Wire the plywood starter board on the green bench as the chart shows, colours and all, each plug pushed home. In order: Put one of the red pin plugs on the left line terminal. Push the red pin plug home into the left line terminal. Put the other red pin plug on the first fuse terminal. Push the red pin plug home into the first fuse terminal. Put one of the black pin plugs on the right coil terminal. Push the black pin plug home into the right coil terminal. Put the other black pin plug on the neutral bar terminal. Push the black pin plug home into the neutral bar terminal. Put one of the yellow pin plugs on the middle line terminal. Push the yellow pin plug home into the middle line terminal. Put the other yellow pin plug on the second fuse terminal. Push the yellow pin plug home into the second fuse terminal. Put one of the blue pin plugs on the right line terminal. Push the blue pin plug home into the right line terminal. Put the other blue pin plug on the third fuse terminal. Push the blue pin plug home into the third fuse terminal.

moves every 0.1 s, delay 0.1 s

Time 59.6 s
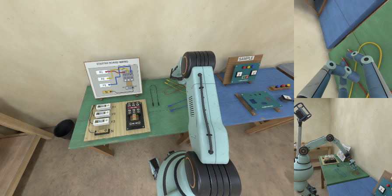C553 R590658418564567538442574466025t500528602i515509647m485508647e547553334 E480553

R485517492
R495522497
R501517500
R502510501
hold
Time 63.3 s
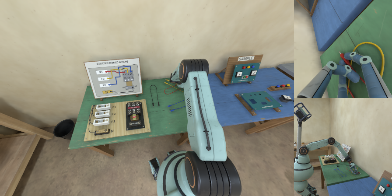C553 R596672421565567535441574468019t500528602i512506646m489504645e550566340 E480553

R500490500t500500498
R500488500
R500487500
R500492500
R500497500
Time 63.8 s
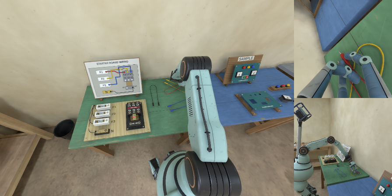C553 R596666421565567535441574468019t500528600i512506646m489504645e550562338 E480553

hold
hold
Rt500500503i484492490m516493490
Rt500500501
Rt500500499
Ri485496492m513500494
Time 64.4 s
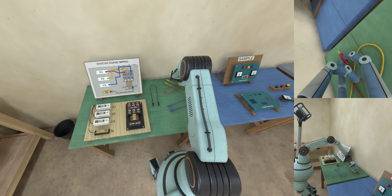C553 R596666421565567535441574468017t500528601i511503645m491499642e550562338 E480553

Rt500500499m512503495
hold
Rt500500502i485496492m511503496
hold
hold
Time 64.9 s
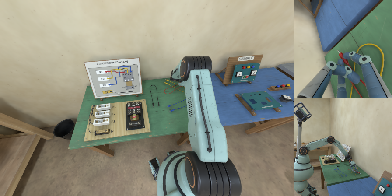C553 R596666421565567535441574468017t500528601i511503645m490499643e550562338 E480553

hold
hold
hold
R494492497498495502500
R486484493495490503500
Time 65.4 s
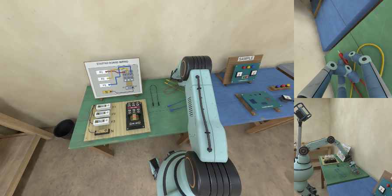C553 R595666420565567536441574467017t500528601i511503645m490499643e550562338 E480553

R478481488493487503500
R472483485492485504500
R467484483492484504500
R464484481493484504500
R461484480494484504500
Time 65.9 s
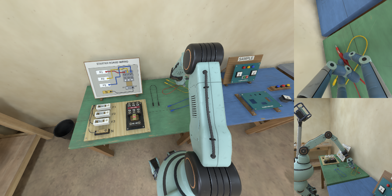C553 R580657413550576542449565443017t500528601i511503645m490499643e547546330 E480553

R458484479494483503500
R458485478494483503500
R456486478495483503500
R456486478496484503500
R456486478497484503500
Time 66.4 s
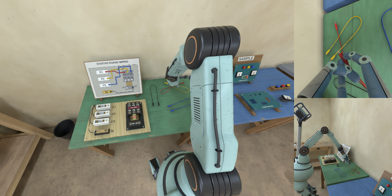C553 R557648402531582547468556424017t500528601i511503645m490499643e541531318 E480553

R457487478497484503500
R456487478498483503500
R456487478499483503500
R456488477499483503500
R455488477499483503500
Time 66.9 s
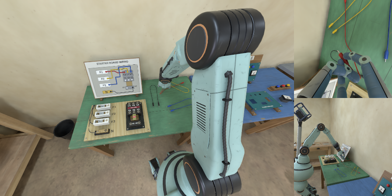C553 R532641390512585551491553415017t500528601i511503645m490499643e537521305 E480553

R456488478499483503500
R456488477500482504500
R456489477501482504500
R456489478501482503500
R456489478501482503500
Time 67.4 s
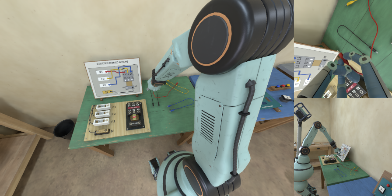C553 R508633377490585552516553417017t500528601i511503645m490499643e534514293 E480553

R457488479502483504500
R457488478502482504500
R458489479503482504500
R460490480503483504500
R461489480504483504500
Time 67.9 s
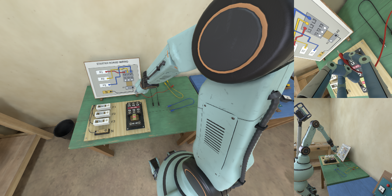C553 R482626365466581548540559430017t500528601i511503645m490499643e532510285 E480553

R461488481504483504500
R463489482505483505500
R465489483505483505500
R469489484505483505500
R472489486506484504500
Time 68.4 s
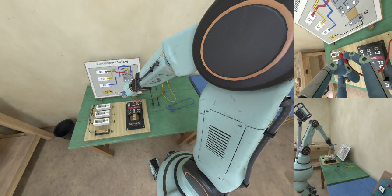C553 R461619354446573541555568451017t500528601i511503645m490499643e531509282 E480553

R478489489507486504500
R485490492506489504500
R492493496503493503500
hold
hold
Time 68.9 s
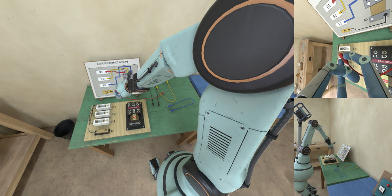C553 R453615351436567537558574467017t500528601i511503645m490499643e531509281 E480553

hold
hold
hold
hold
R500497500497504503500
R501494500494509507500
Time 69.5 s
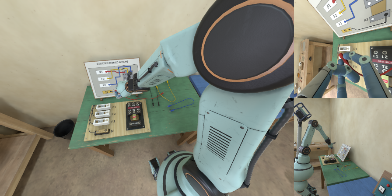C553 R454614351435566537556575464017t500528601i511503645m490499643e531509281 E480553

R501494500492511508500
R501496500491512509500
R501498500490512509500
R501499500490512509500
R501499501490512508500
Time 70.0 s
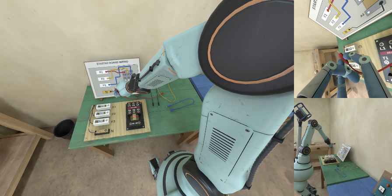C553 R454612351433563540535574443017t500528601i511503645m490499643e532508280 E480553

R501499501490512508500
R501500500490512508500
R501500500490512509500
R502500500490513509500
R502501501491512508500
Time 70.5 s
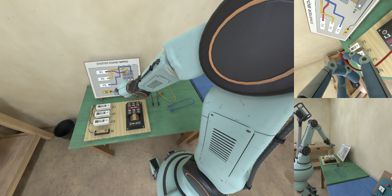C553 R455612351434560545505563423017t500528601i511502645m491500643e532508279 E480553

R502502501491512508500
R502503501490512509500
R502503500490512509500
R502503500490512508500
R502503500490513508500
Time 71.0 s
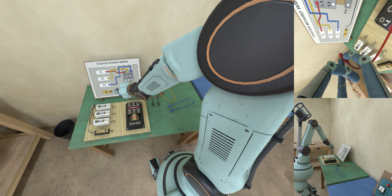C553 R456613351435558549480549415017t500528601i512502645m491500643e532509280 E480553

R502503501490512508500
R502504501490512508500
R502505501490512508500
R502505501491512509500
R502505501491513509500
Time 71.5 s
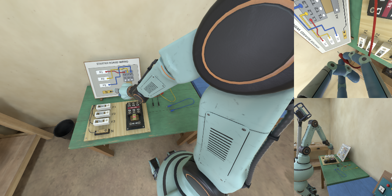C553 R457615352438558552454527415017t500528601i511502645m491500643e531509280 E480553

R503505500491513508500
R503505500491513508500
R502506501491513508500
R502507501491513508500
R502507501491513509500
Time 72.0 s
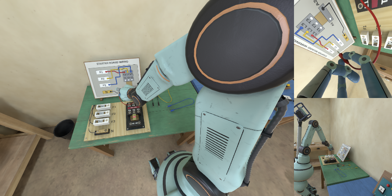C553 R458619353442558558432504427017t500528601i511502645m491500643e529510282 E480553

R503507501491513509500
R503507501491513508500
R502507501491513508500
R502508501492513509500
R503508501492513508500
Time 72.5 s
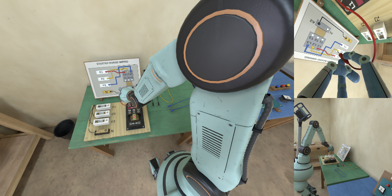C553 R460623353448559562416479450017t500528601i511502645m491500643e526512284 E480553

R503508501492513508500
R502508501492514508500
R502508501492514508500
R502508500493514508500
R502508501493514509500
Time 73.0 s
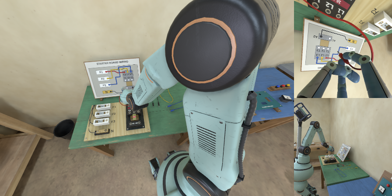C553 R462627354455561565411461475017t500528601i511502645m490500643e523513285 E480553

R502509501493514509500
R502509501493514508500
R502508501494514508500
R502508500494514508500
R502509500494515508500
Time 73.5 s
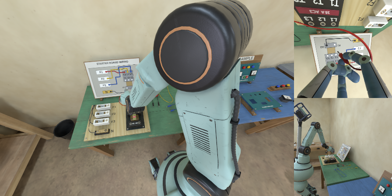C553 R463632355463563568416446504017t500528601i511502645m490500643e519515287 E480553

R502509501494515509500
R502509501494515509500
R502508501495514508500
R501508500495514508500
R501508500495515508500
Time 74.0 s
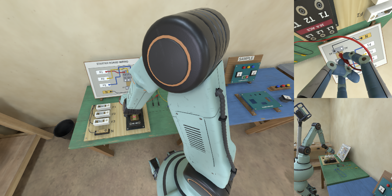C553 R464636355472565571431435533017t500528601i511502645m490500643e515518289 E480553

R501508500496515508500
R501507501496515509500
R501507501496515509500
R500508500497515508500
R500508500497515508500
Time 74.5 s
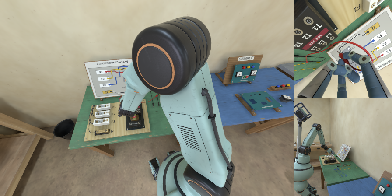C553 R465641355482567572455429555017t500528601i511502645m490500643e510520290 E480553

R500508500497514508500
R500508500498512506500
R500505500499507503500
hold
hold
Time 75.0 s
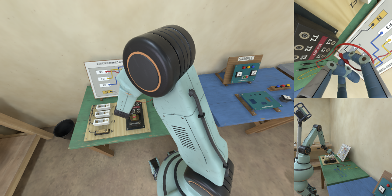C553 R465644355490568572474428564017t500528601i511502645m490500643e506523291 E480553

R498509496500500504500
R497518494500500507500
R498519498500500507500
R500513503500500506500
R501507503
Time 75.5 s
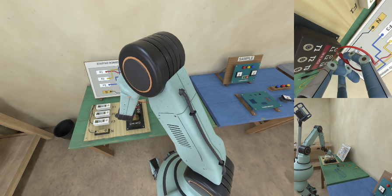C553 R464651354484567572481426565017t500528601i511502645m490500643e503527294 E480553

R501502501
hold
hold
R501501503
R502503505
R502503504
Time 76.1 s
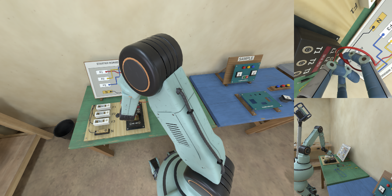C553 R465652355483567572482426565017t500528601i511502645m490500643e502528296 E480553

R501502503
R501502502
R500502500
R499502499
R499502498
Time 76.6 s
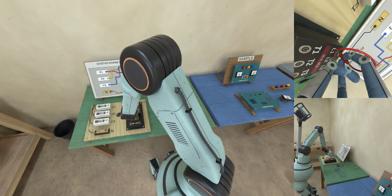C553 R465653357483567572482426565017t500528601i511502645m490500643e502529297 E480553

hold
R500501500
hold
hold
R500503499504500500500
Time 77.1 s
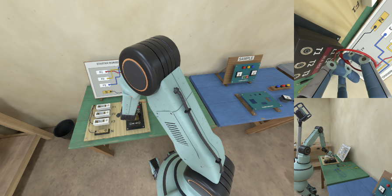C553 R465654356483567572482426565016t500528601i510502644m490501643e502530297 E480553

R500506498507500500500
R500506498
R500506499
R500505501
hold
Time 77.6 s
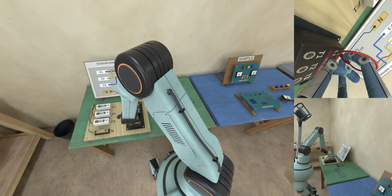C553 R465655355482562576482422560016t500528601i510503644m490503644e498533297 E480553

R500504500500500500500
hold
hold
hold
Rt500500501i503502499m495503499
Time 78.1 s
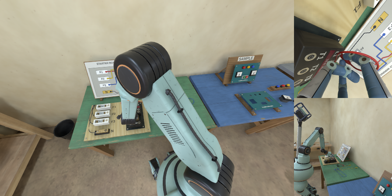C553 R465656355482562577483421559016t500528602i510503644m490504644e498533298 E480553

Rt500500499i507504499m493504499
Rt500500498m493504499
R500500501i507504499m492504499
Ri504504502m496503502
Ri501502502m500501503
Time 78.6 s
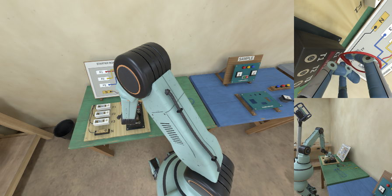C553 R465656355482562576482422560026t500528600i516506643m484508642e498534298 E480553

Rt500500501i498501503m504499502
Rt500500502m504499502
hold
Rt500500502i499500501
Rm500500501
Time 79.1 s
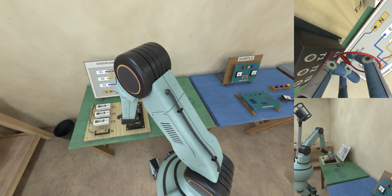C553 R465656355482562576482422560026t500528602i516509647m485509646e498533298 E480553

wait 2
R500496501
R500492501
R501491501
R501491501
R500495501
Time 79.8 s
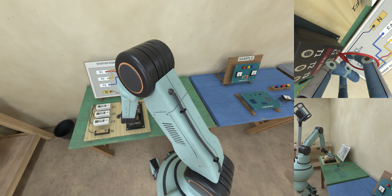C553 R465653356482562576482422560026t500528603i515509647m485509647e500531296 E480553

hold
hold
hold
hold
Ri492496500m508495500
Ri484491491m516491491
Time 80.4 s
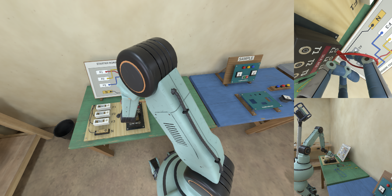C553 R465652356482562576482422560026t500528603i515509647m485509647e500530296 E480553

Ri484491491m516491491
Ri484491490m516491490
Ri484493490m516493490
Ri483495490m517495490
Rt500500499
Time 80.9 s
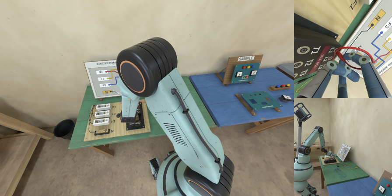C553 R465652356482562577482422559016t500528603i510503644m490503644e500530296 E480553

Rt500500498
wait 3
R500504500
R500506500
R500508499
R500510499
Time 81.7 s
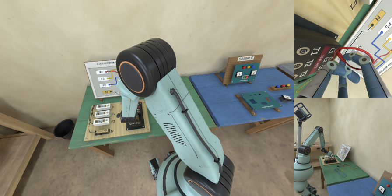C553 R465653357482562577483421559017t500528601i509505644m490504644e500531297 E480553

R500511499
R500511499
hold
hold
hold
R501504500
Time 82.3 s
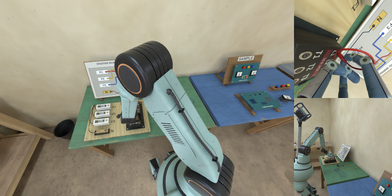C553 R464654357482561577483421559018t500528601i509507644m490507645e498533298 E480553

R501501500
R501499499
R501497499
hold
hold
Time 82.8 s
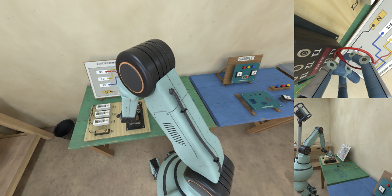C553 R465653357482562576482422560016t500528601i510503644m490503644e500531297 E480553

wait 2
Rt500500499i507504499m493504499
hold
Ri507504499m493505499
R500499499t500500501i508504498m492505499
Rt500500502i504503502m497503502
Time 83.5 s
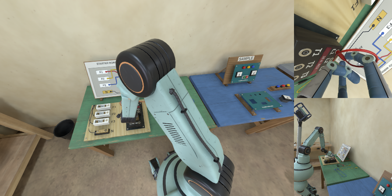C553 R465653356482562576482422560024t500528600i515506643m485506643e500531297 E480553

Rt500500502i500502503m500501503
Rt500500502i496500503m504499503
Ri497500502m503499502
hold
Rm501500501
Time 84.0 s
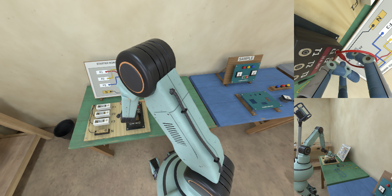C553 R465653356482562576482422560027t500528602i516509645m484509646e500531297 E480553

Ri499500501
hold
R500500499
R501496494
R503491488
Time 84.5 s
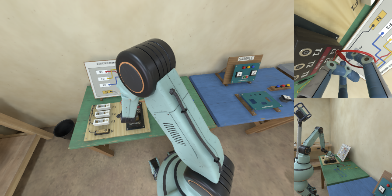C553 R465653355482562576482422560026t500528603i515509647m485508647e500530296 E480553

R504488483
R504486480
R505486480
R504487482
R502492489
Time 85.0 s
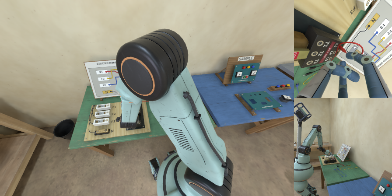C553 R467646346482562576482422560026t500528603i514509647m485508647e503525290 E480553

hold
hold
hold
hold
hold
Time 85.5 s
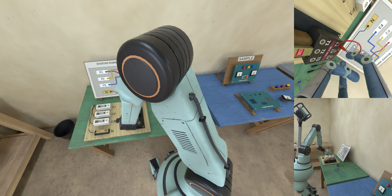C553 R468645344482562576482422560026t500528603i514509647m485508647e504523288 E480553

hold
hold
hold
hold
hold
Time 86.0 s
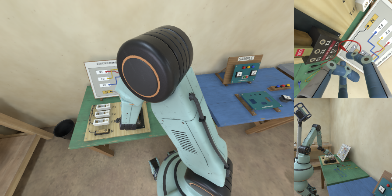C553 R468645344482562576482422560026t500528603i514509647m485508647e504523288 E480553

hold
hold
hold
hold
hold
